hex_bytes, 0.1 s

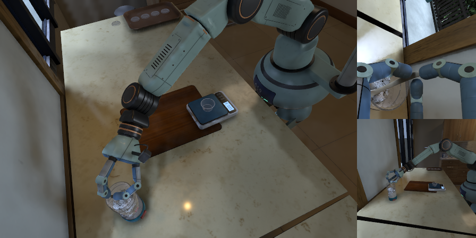R -202 479 139, -28 37 -89, -90 -43 11, 13, tips 0 -16 132, 11 6 131, -13 8 132. Camera 659, -6 79 60, 100 8 0

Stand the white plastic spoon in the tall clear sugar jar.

8268167C3800800800C198007A180085983A8077AC82E801
